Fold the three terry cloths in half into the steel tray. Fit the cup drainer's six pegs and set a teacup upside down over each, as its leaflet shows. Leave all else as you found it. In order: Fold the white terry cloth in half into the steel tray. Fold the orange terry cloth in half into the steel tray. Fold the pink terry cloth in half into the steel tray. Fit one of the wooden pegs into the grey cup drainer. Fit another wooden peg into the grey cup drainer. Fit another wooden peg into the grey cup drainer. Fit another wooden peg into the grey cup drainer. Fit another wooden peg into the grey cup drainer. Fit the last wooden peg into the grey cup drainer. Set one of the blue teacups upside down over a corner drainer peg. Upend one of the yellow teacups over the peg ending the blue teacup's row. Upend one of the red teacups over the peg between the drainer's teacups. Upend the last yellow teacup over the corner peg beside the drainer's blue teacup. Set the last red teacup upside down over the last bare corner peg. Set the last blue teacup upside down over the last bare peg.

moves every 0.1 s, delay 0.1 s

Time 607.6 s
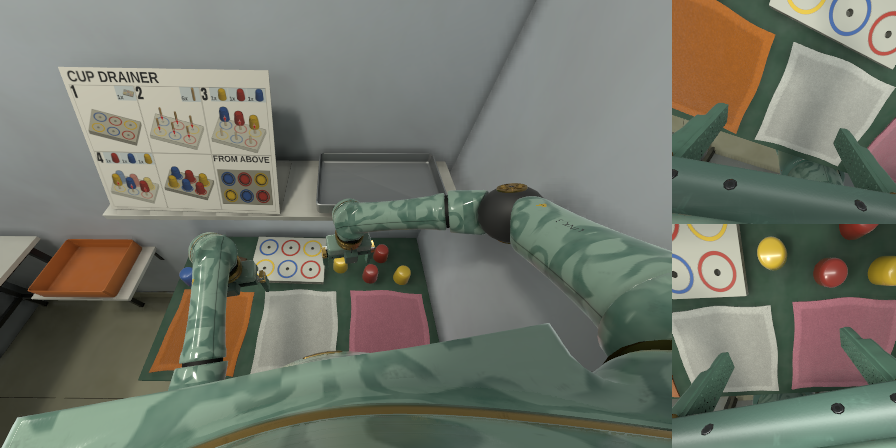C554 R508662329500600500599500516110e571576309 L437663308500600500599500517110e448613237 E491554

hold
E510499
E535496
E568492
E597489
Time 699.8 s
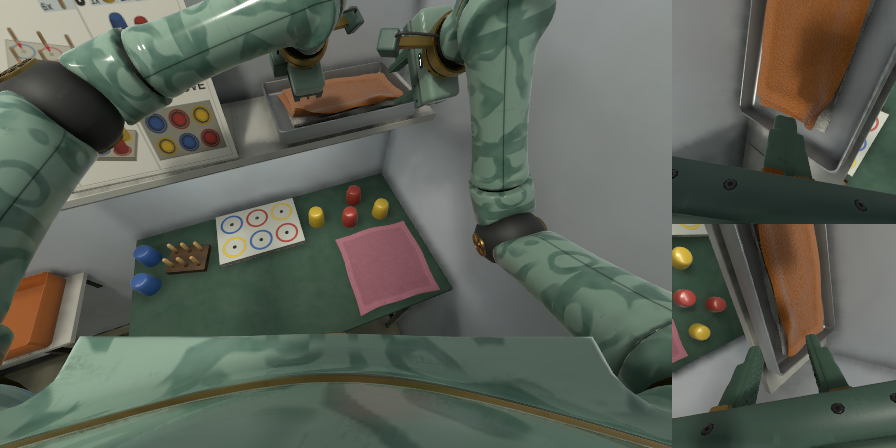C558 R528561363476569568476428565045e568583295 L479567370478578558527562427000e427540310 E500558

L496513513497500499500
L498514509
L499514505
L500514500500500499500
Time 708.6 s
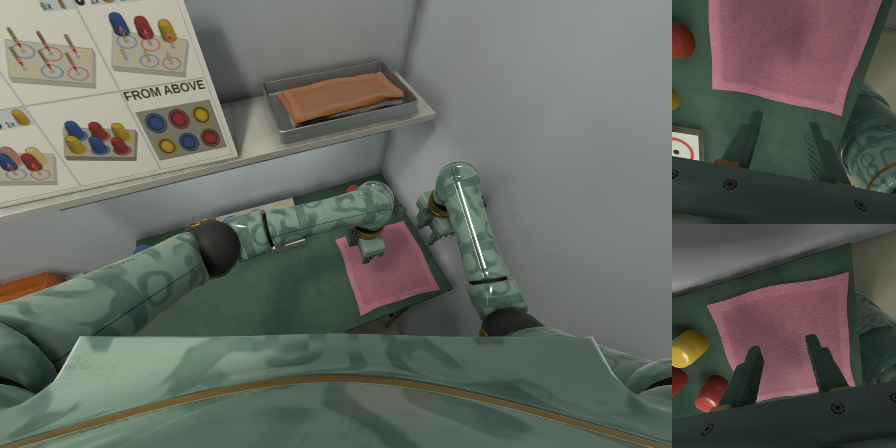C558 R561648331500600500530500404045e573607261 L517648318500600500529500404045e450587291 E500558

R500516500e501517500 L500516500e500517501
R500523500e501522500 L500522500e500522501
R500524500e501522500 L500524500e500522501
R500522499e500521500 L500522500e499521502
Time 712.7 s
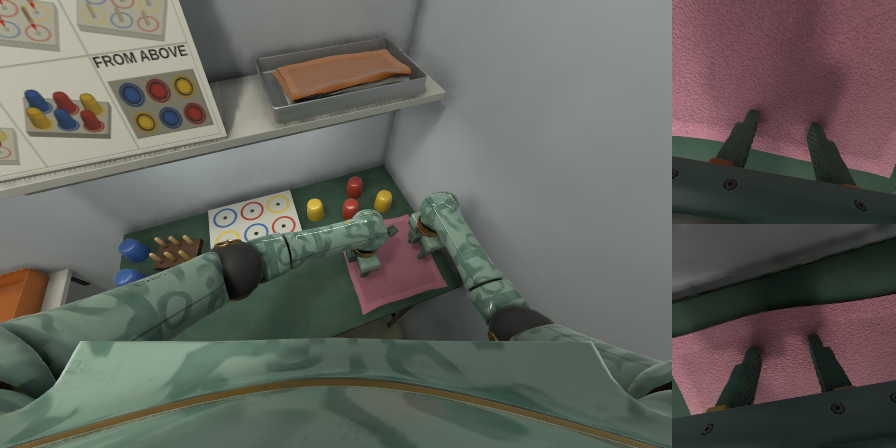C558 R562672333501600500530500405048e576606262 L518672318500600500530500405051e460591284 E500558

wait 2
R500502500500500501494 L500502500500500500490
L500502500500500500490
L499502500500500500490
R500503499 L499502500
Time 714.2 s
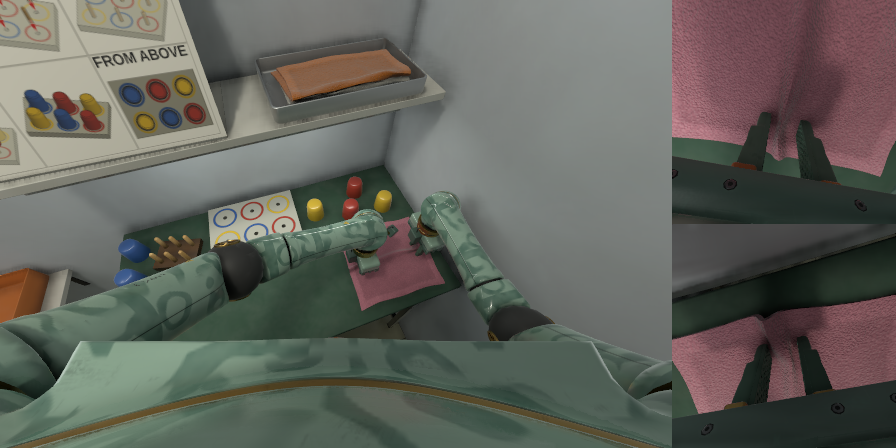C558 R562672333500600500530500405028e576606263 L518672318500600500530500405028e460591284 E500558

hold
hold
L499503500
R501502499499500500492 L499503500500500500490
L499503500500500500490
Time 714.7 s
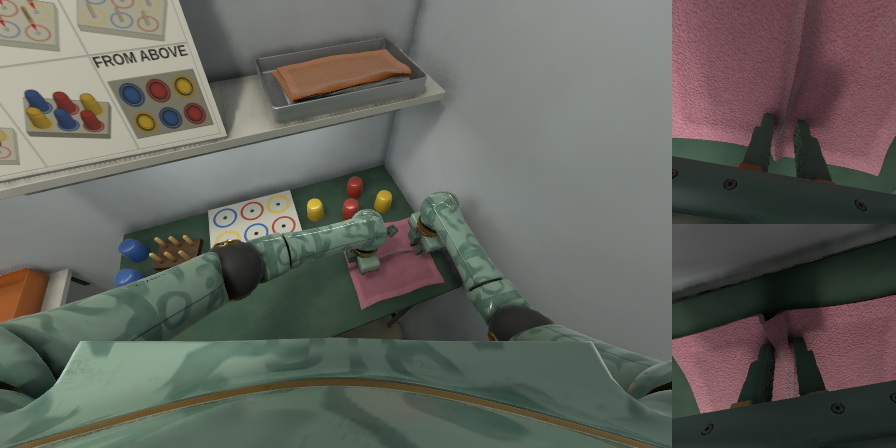C558 R562672333501600501530500405021e576606262 L518672318500600500530500405022e460591284 E500558

R500503499
L499502500
R500503499500500500494 L499502500500500501496
L499503500500500501504
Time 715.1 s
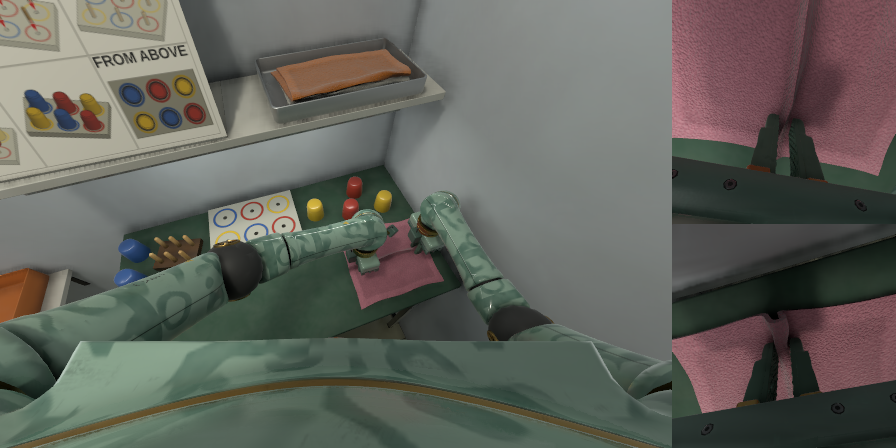C558 R562672333500600500531500405011e576606263 L518672318500600500530500405013e460591284 E500558

hold
hold
R501503499500500500495 L499503500500499500490
hold
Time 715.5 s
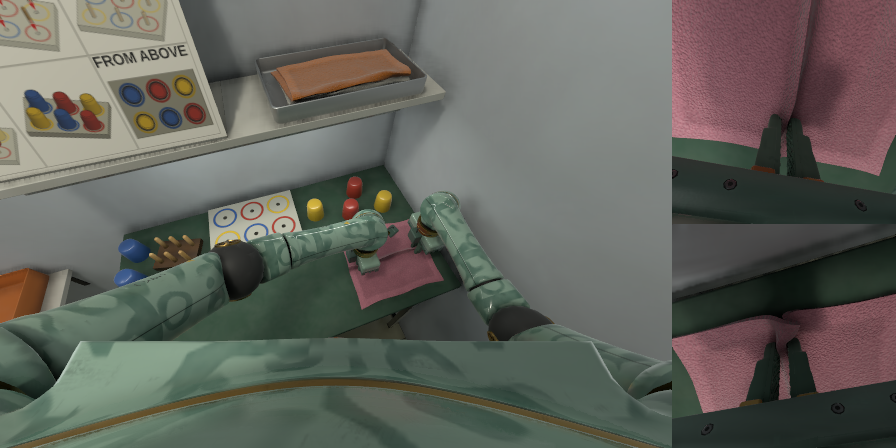C558 R562672333500600500531500405009e576606262 L518672318500600500530500405004e460591284 E500558

L499502499
hold
R501502499
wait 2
R501500499 L499500499
R501497499 L499497499
R500493500 L499493499
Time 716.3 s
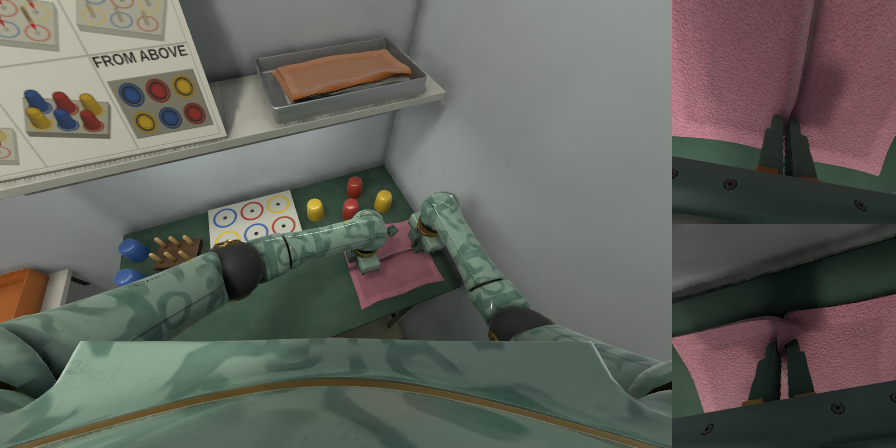C558 R562671333500600501531500405008e576606262 L518672318500600500531500405004e460591284 E500558

R500488500 L499488500
R500484499 L499484500
R500482499499500500500 L500482500
R500482500 L500481500
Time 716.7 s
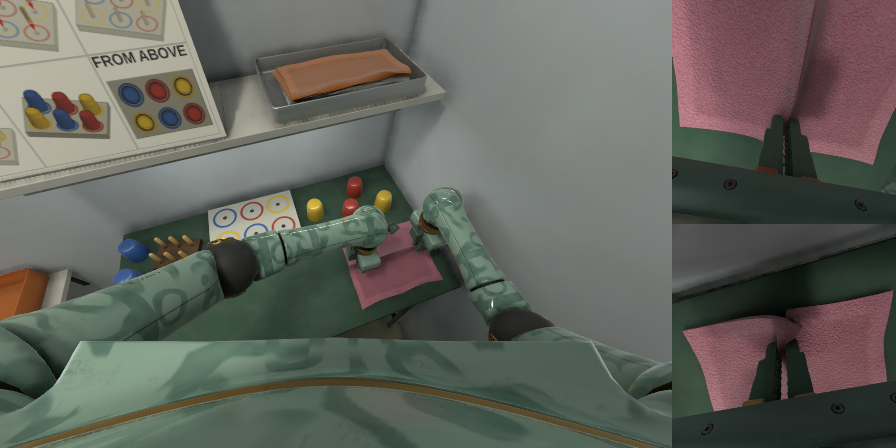C558 R562667332500600501531501405008e576607261 L517667318500600500531500405004e457591285 E500558

R500481500 L499481500
R499480499500500500500 L499480499
R498478499501500501500 L498478499501500500500
R498477500503500501500 L497477500503500501500
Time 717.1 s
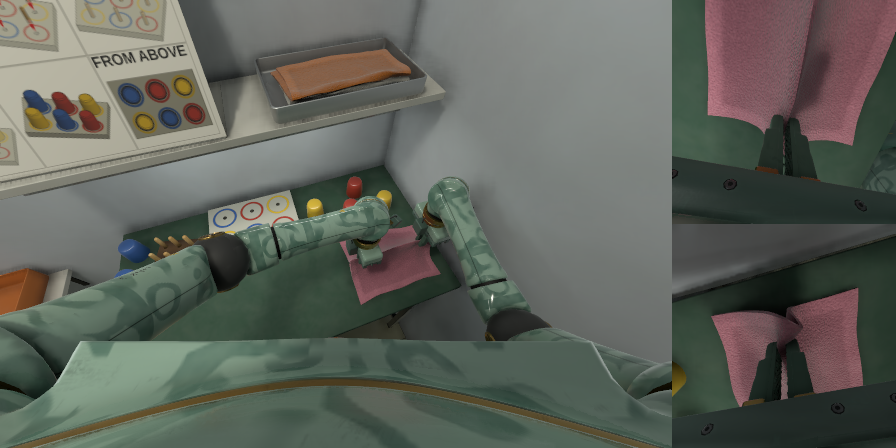C558 R562658332500600500531500405008e575607261 L517658318500600500531500405004e454590287 E500558

R496476500505500501500 L496476500505500502500
R494475500506500502500e500502494 L495475499506500503500
R493474500507500502500 L493474500507499503500
R489475501508499503500 L490475501508499503500
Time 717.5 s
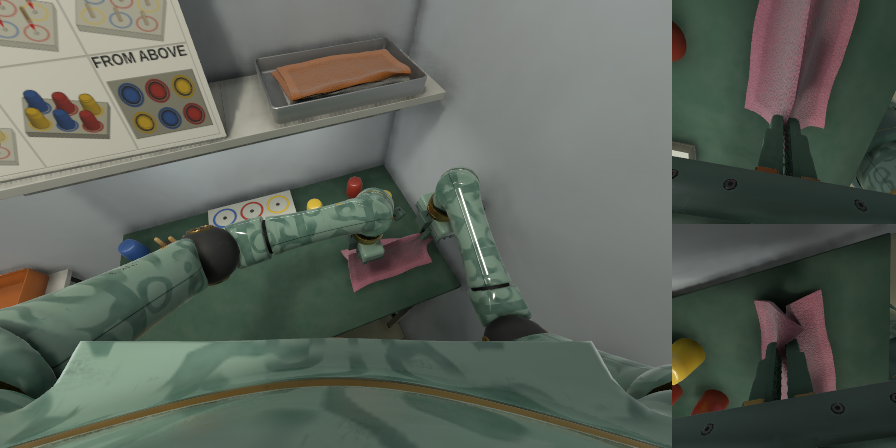C558 R560648332498600507531508405008e574608259 L516648318498600507530507405004e449588289 E500558

R485477503509499503500 L486477501509499503500e486492508
R481478505511499504500 L482478502511499504500
R478479505513498505500 L479478503513498505500
R480482504512498504500 L480482502512498505500
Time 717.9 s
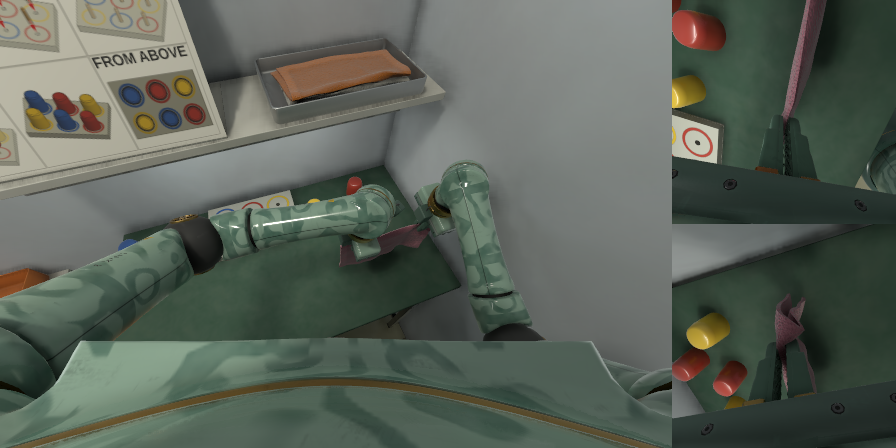C558 R554637334493597521531523408008e572609256 L510637319493598521531522408004e443585292 E500558

R483484504510499503500 L483485502510498504500
R486489503507499503500 L487489502507499503500
R490492502505499502500 L491492502505499502500
R495496501 L495496501
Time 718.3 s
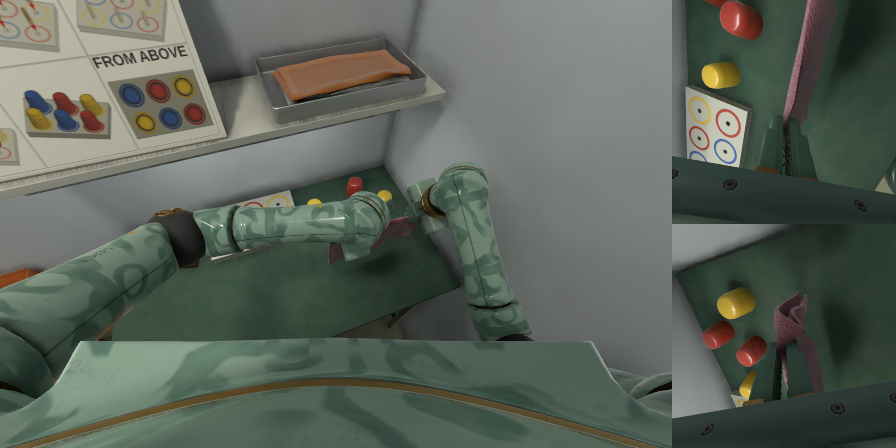C558 R547631335487593536531538413007e572610253 L502631320488593535531537413004e438584294 E500558

R498498500 L498499500501500501500
hold
R500500500
hold
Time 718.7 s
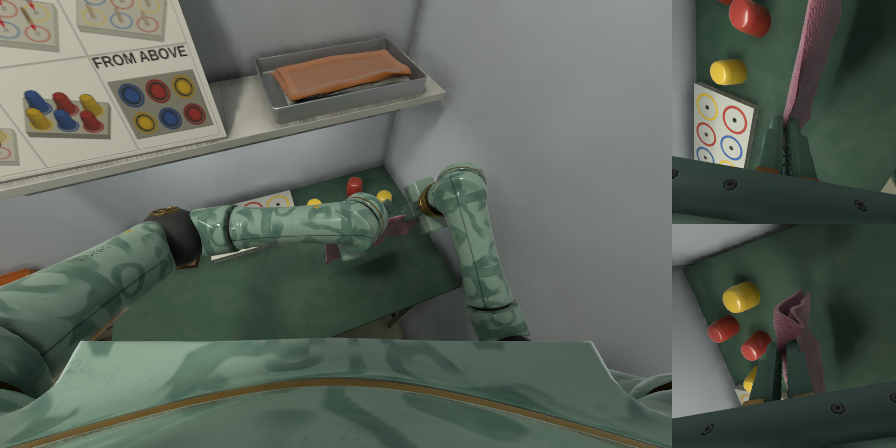C558 R545629336486592538531540414007e571610252 L501630320486592537531540414004e437583294 E500558

L500500499501500500500
hold
R500497500 L500497500
R500492500e503493500 L500492500e501489502
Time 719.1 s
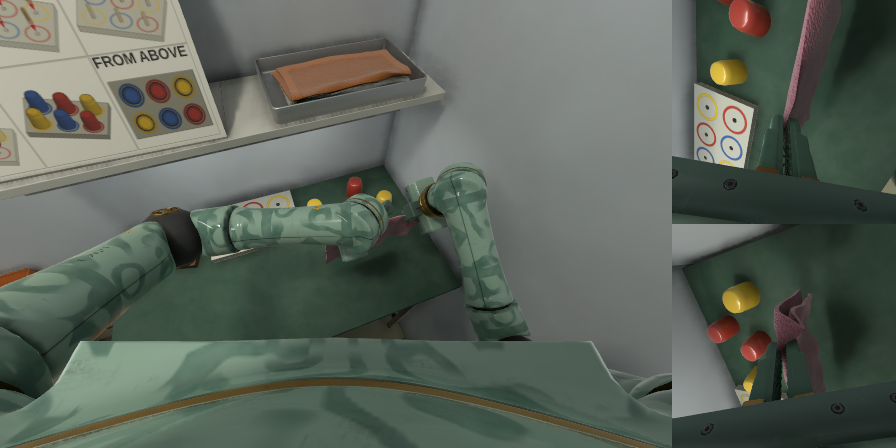C558 R545630336486592537531540414007e571610252 L501630320486592538531540414004e437583294 E500558

R500485500e503484499 L500485500e500479502
R500478499501500500500e501479499 L500478499e500473502
R500473499e498478501 L500473499e500472503
R500474500e498478501 L500474500e500473502
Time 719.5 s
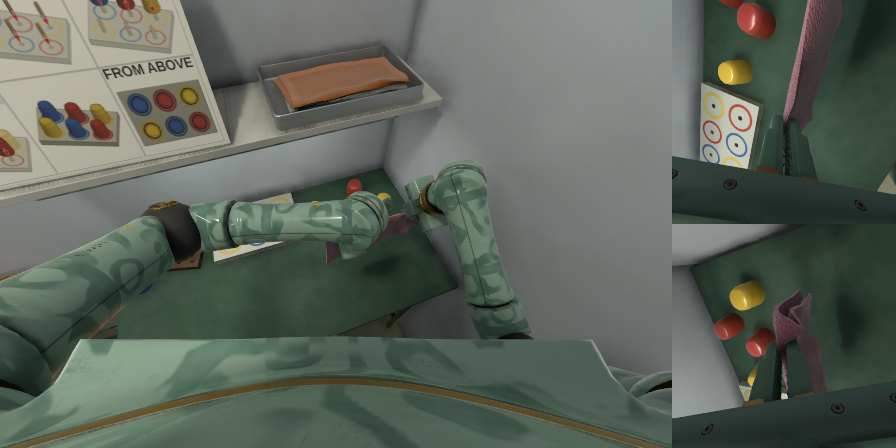C558 R545629337486591538531540414007e572610253 L501629321486591538531540414004e437581296 E500558

R500479500e500478500 L500479500e500475500
R500480500e500478500 L500480500e500476500
R500479499e500479500 L500479500e500475501
R500479499e500479500 L500479499e500476501
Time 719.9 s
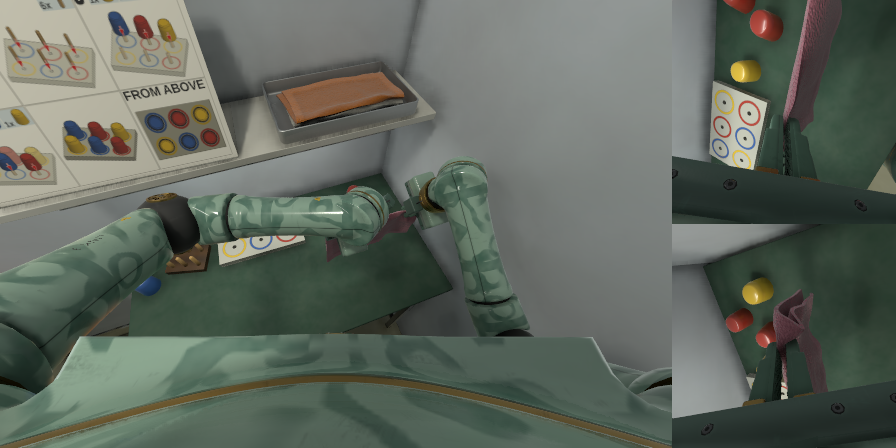C558 R545628338486591538531541414007e571610255 L501628322486592538531540414004e437579298 E500558

R500480499e500479500 L499480499e500477500
R500481500e500479500 L499481500e500476501
R500484500e501479499 L500484500e500477500
R500490500e502484498 L500490500e501483500
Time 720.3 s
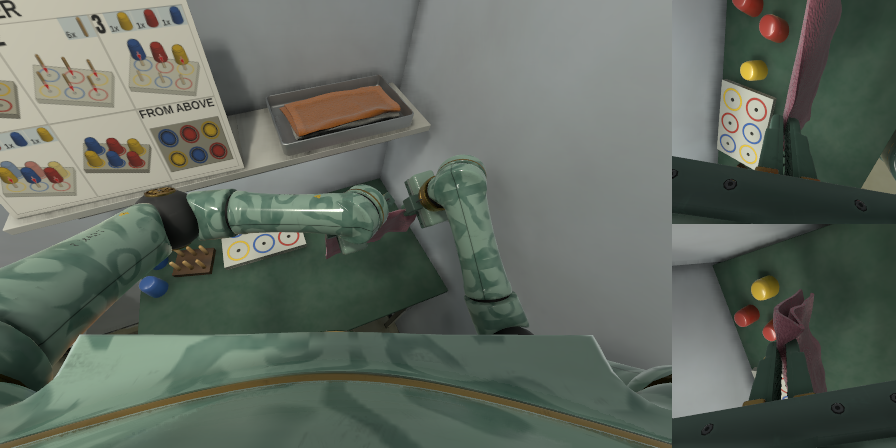C558 R545628339486591538531541414007e571610256 L501628323486591538531540414004e437577299 E500558

R500497499
hold
L500500500
L500499500
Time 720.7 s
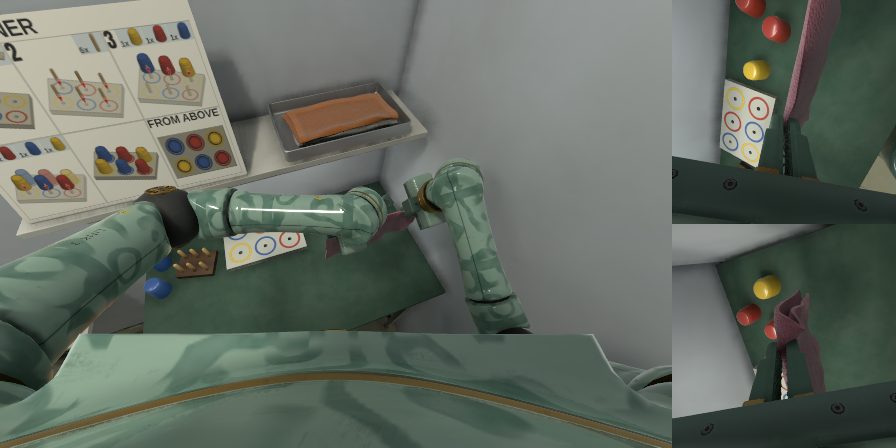C558 R545630339486591538531541414007e572610255 L501630323486592538531540414004e437577299 E500558

hold
hold
R500499500 B501506499
B502517500
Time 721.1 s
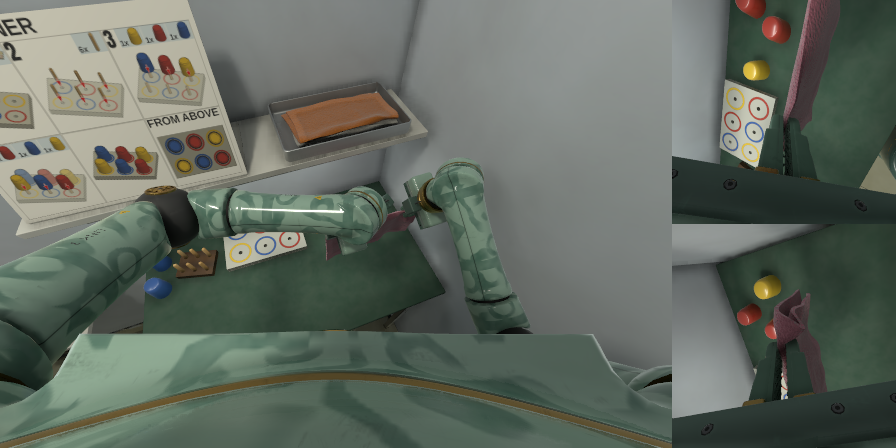C558 R545630339486591538531541414007e572610255 L501630323486592538531540414004e437577299 E500558

B502525500
B502524500
B501514500
hold
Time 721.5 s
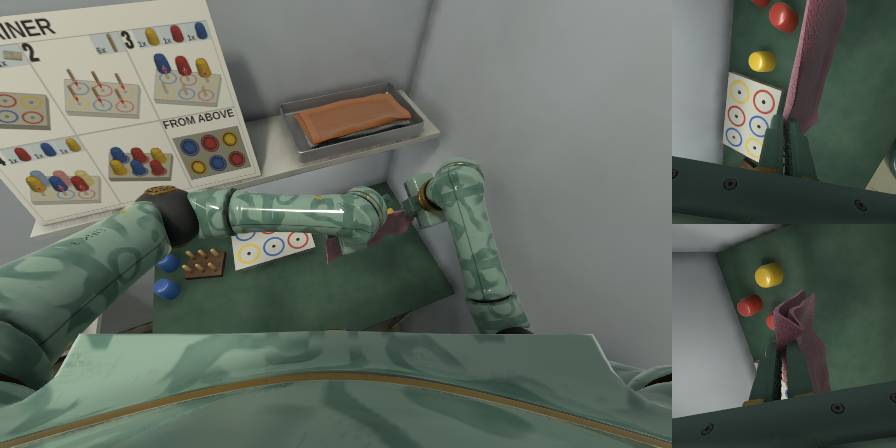C558 R546630339486591538531541414007e573610255 L502630323487592538531540414004e438577299 E500558

hold
hold
hold
hold
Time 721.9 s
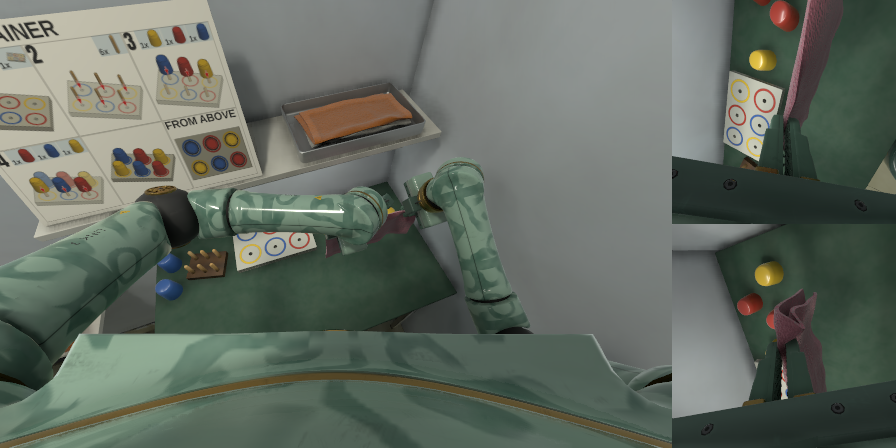C558 R545630339486591538531541414007e571610255 L501630323486591538531540414004e436577299 E500558

hold
hold
hold
hold
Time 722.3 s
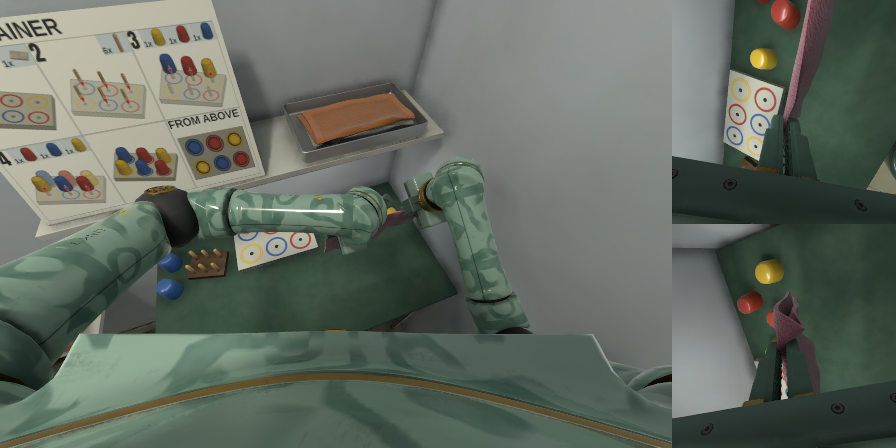C558 R545630339486591538531541414007e572610255 L501630323486592538531540414004e437577299 E500558

hold
hold
hold
hold
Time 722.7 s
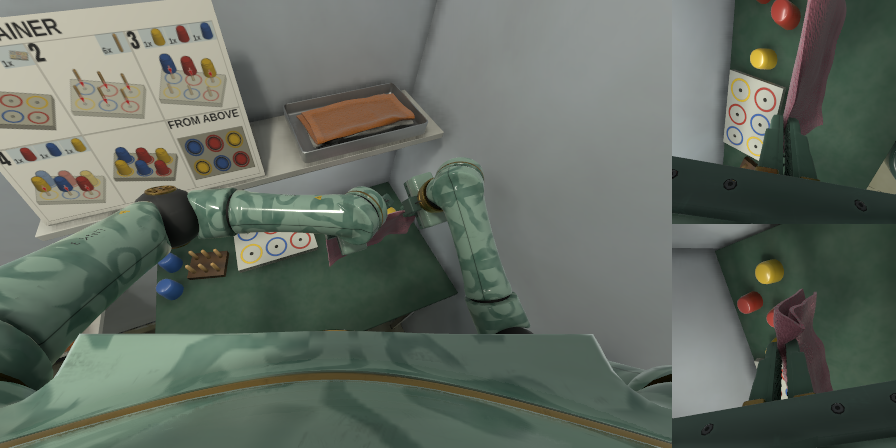C558 R545630339486591538531541414007e572610255 L501630323486592538531540414004e437577299 E500558

hold
hold
hold
hold
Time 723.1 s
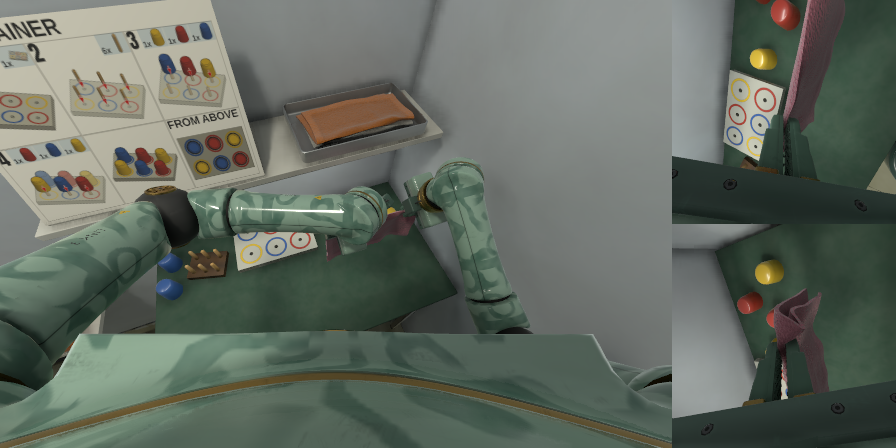C558 R545630339486591538531541414007e572610255 L501630323486592538531540414004e437577299 E500558

hold
hold
hold
hold
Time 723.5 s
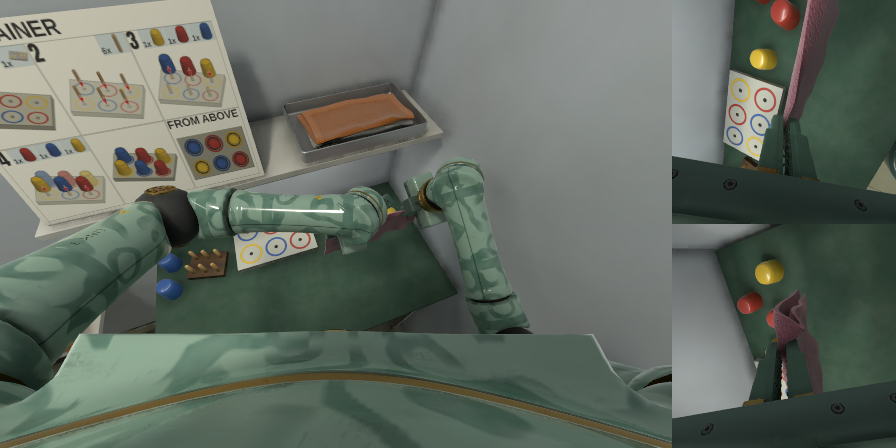C558 R545630339486591538531541414007e572610255 L501630323486592538531540414004e437577299 E500558

hold
hold
hold
hold
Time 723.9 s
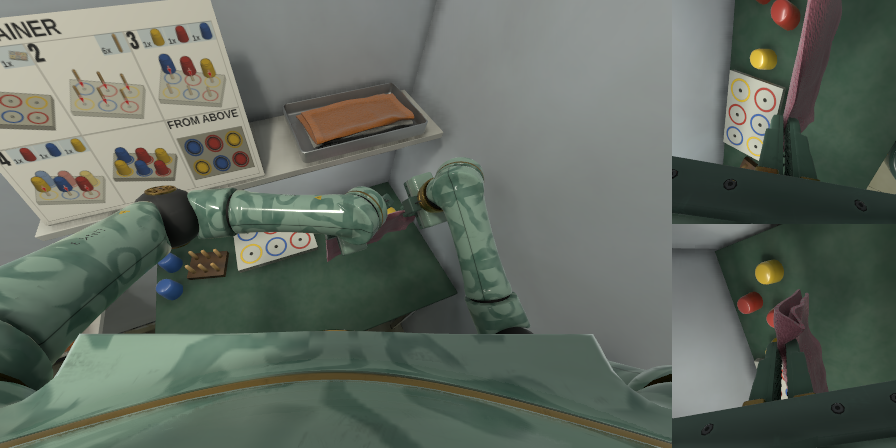C558 R545630339486591538531541414007e572610255 L501630323486592538531540414004e437577299 E500558

hold
hold
hold
hold
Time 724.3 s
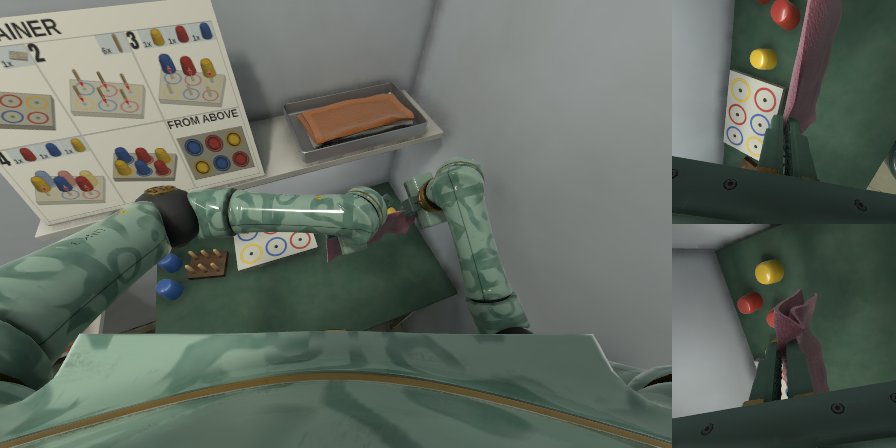C558 R545630339486591538531541414007e572610255 L501630323486592538531540414004e437577299 E500558

hold
hold
hold
hold
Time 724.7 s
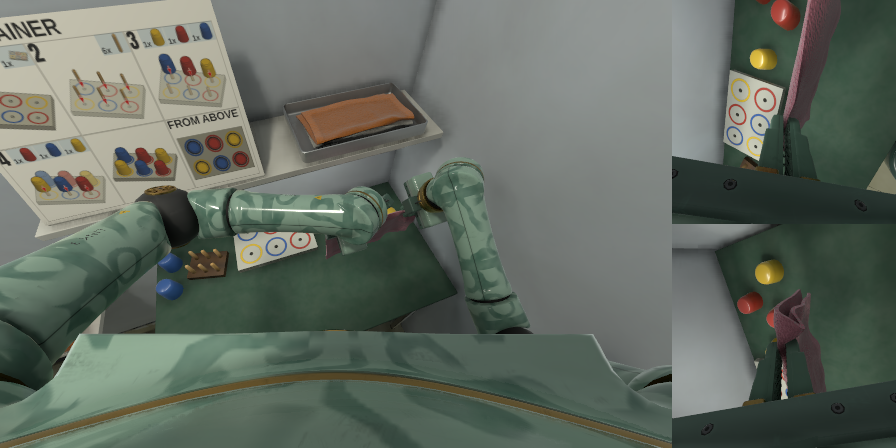C558 R545630339486591538531541414007e572610255 L501630323486592538531540414004e437577299 E500558

hold
hold
hold
hold
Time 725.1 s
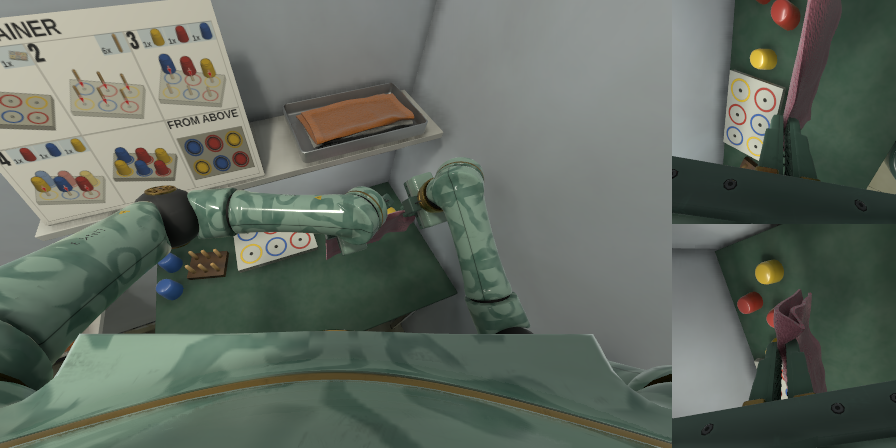C558 R545630339486591538531541414007e572610255 L501630323486592538531540414004e437577299 E500558

R498494501501500500500 L498494501502500501500
R497488502503500501500 L497488502503500501500
R495481504505500502500 L495481504505500502500
R493475506506500502500 L493475506507499503500
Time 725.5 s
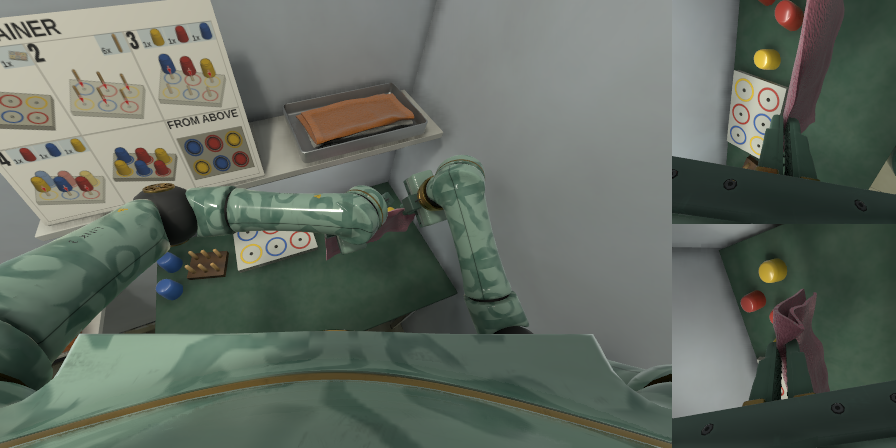C558 R544627340486590540531543415007e571610256 L500627324486591540531542415004e437576300 E500558

R491468508508500503500 L491468508509499503500
R489463509510500504500 L489464509510500504500
R489461509510500504500 L489461509510500504500
R490460509510500503500 L490461509510499504500e499462515
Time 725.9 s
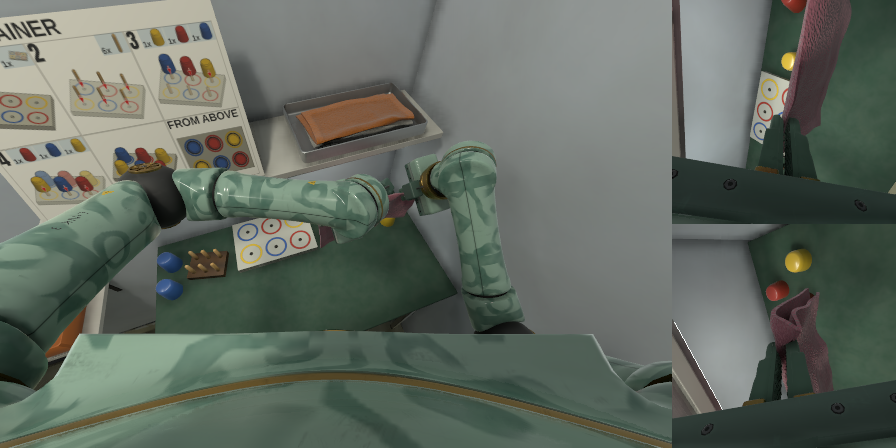C558 R541614343481584551529554421007e569609259 L497614327482584551529554421004e435568304 E500558

R491460510510500503500e495494515 L491460510510499504500e501453515
R491460510509500503500e495493517 L492460511509500504500e501448513
R492460510508500503500 L493460510508500504500e502449509
R493460510508500503500 L493460510508499503500e502455505
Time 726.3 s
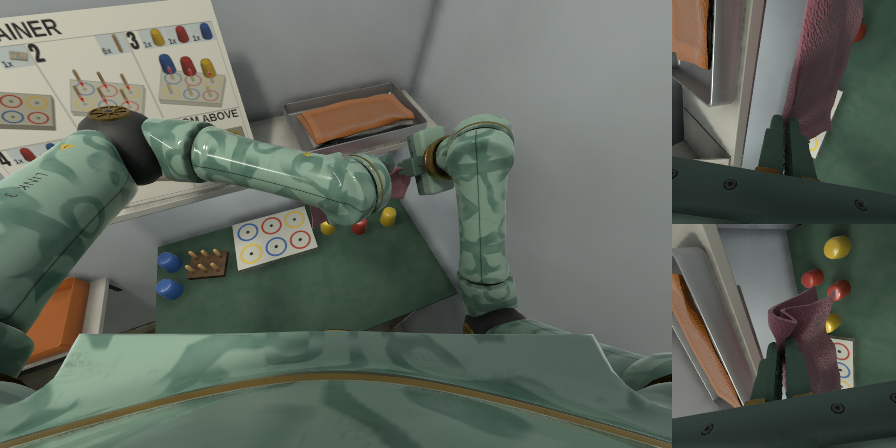C558 R537597348478575562526566429006e566607265 L493597331478575562526566430004e434549310 E500558

R494460510508500503500e495495512 L494460510508499503500e501453502
R495461510508500503490e491489522 L494460510507500503500e501455499
R496460511507500502500e491487525 L495460511507500503500
R496460512506500502500 L495461512507500503500
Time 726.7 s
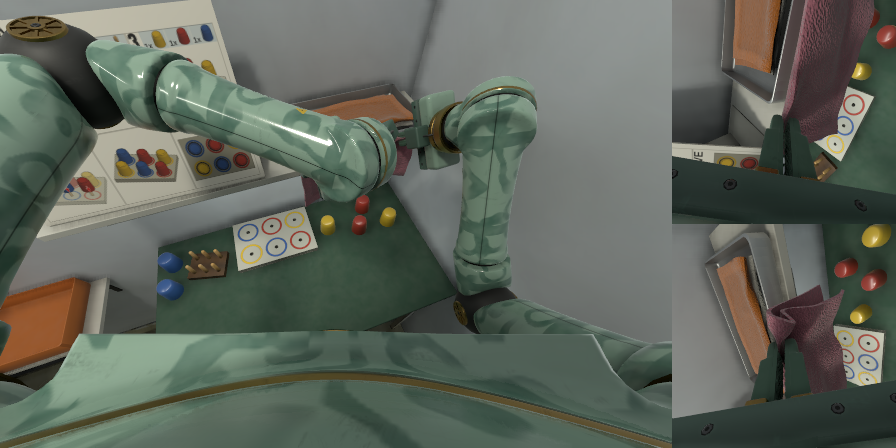C558 R534580352474566570523575438005e562602274 L490580336475566570523575438004e435530311 E500558

R496460514506500502500 L496461514506499502500
R496463514504500502500 L497462515504499502500
R498466517503500501500 L498466518504500502500
R499471520503500501500 L498472520e494490497
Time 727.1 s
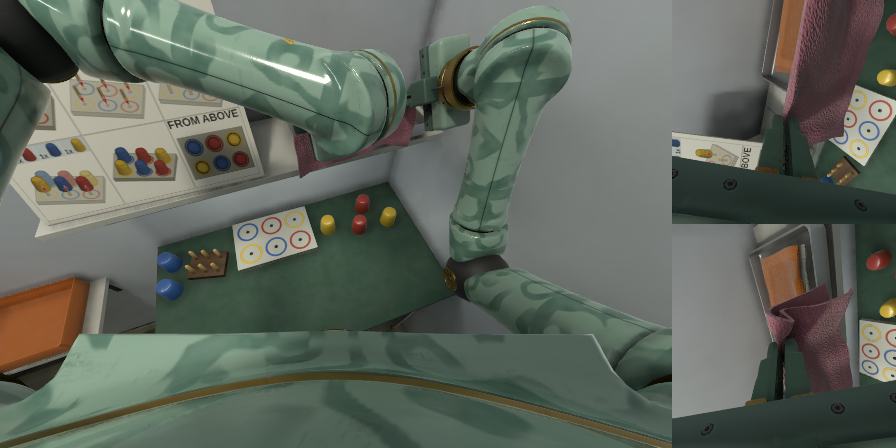C558 R532562358472560575521580444005e557594285 L488562342472560575521580444004e433518309 E500558

R499478524501500500500 L499478524501500500500e494498499
R500484527499500499500 L499483527499500499500
R500490530498500499500 L499490530498500499500
R500495532497501499500 L499496532497500499500
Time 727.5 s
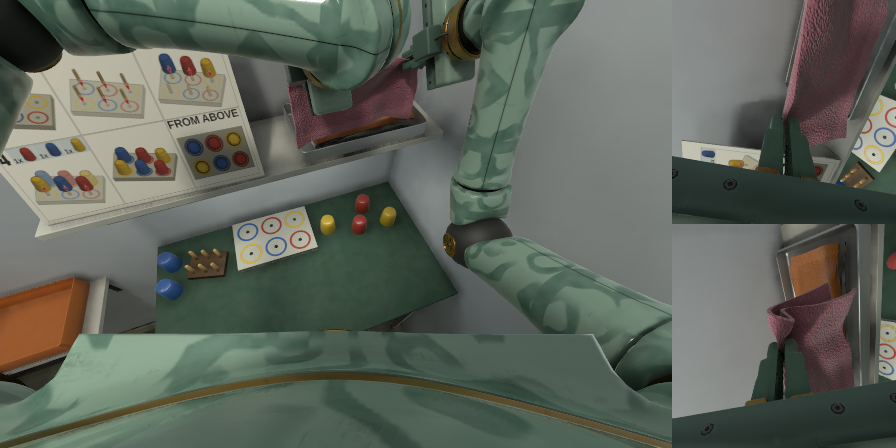C558 R531552369472560575521580444005e556583295 L488552352472560575521580444004e431517309 E500558

R500498533497501499500 L500499534497501499500
R500500533497500499500 L500499534497501498500
R500501532497500499500 L499501532497500498500
R500502530497500499500 L499502531497500499500e511518503
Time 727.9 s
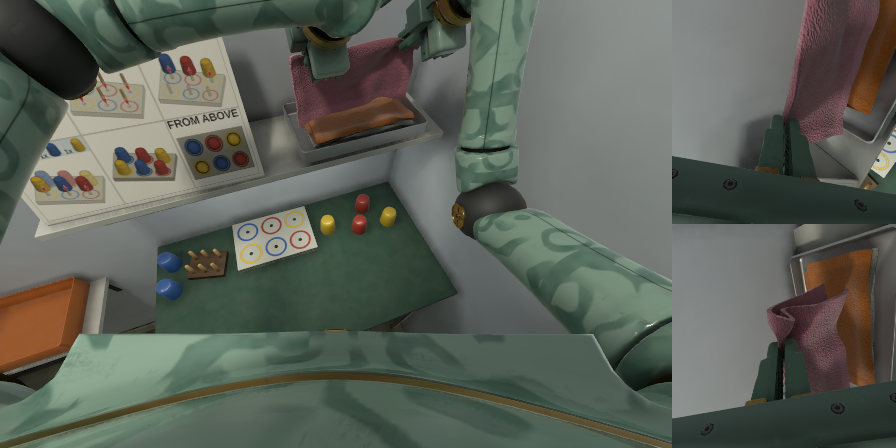C558 R531551383474565572522576439005e558573302 L487551367473565571522576439004e433524310 E500558

R500504529497500499500 L499505529498501499500e511519503
R500506528498500499500 L499507528498501499500
R499508525498500499500 L498508525498500499500
R498509523498500499500 L498508523499500499500
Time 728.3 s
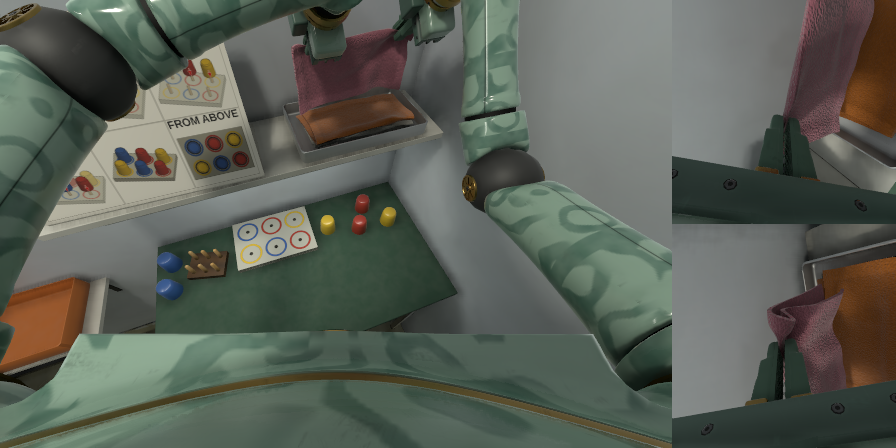C558 R530553396474569568524573436005e559563307 L487553380474569568523573436004e438530311 E500558

R498510520499501499500 L498509520499501499500
R498510517499501499500 L498510517499501499500
R498509513499500499500 L497510513499500499500
R498507510 L498508509
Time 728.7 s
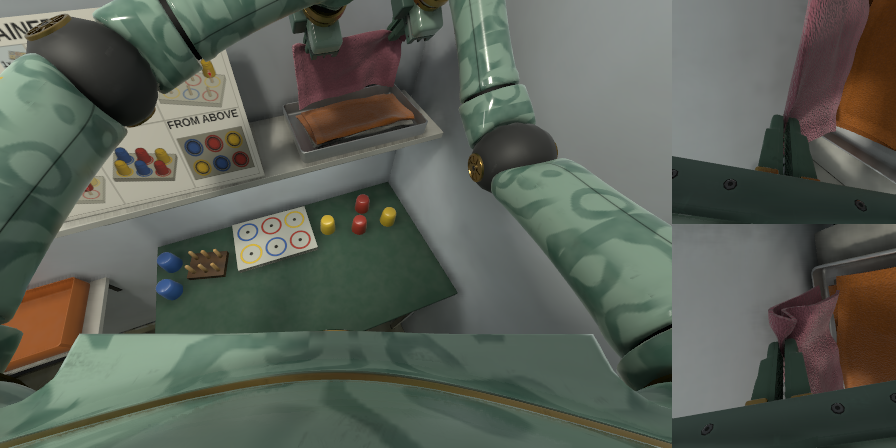C558 R529557406476571566524570433005e558556309 L485557390475571567524571434004e442532311 E500558

R498506506499500500500 L499506506499500500500
R499504503 L499504504
R500502501 L499502501
hold
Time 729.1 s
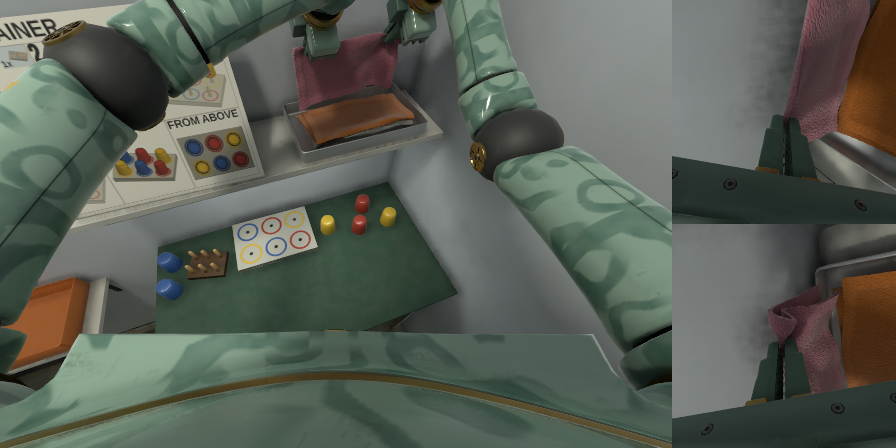C558 R528560409476572565525570433005e557552310 L485560393476571566525570433004e444533311 E500558

hold
L500500499499500499500
hold
hold
